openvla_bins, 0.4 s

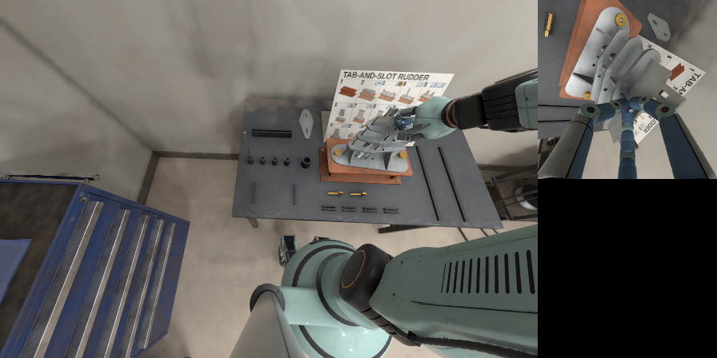R 392 -159 523, 2 -15 99, 4 -99 -15, 3, tips 0 -7 145, 10 6 147, -9 6 147. Base. Camera 1500, 0 -37 -93

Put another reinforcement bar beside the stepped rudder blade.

128 128 128 128 128 128 28 128 120 129 139 133 131 118 133 130 128 128 128
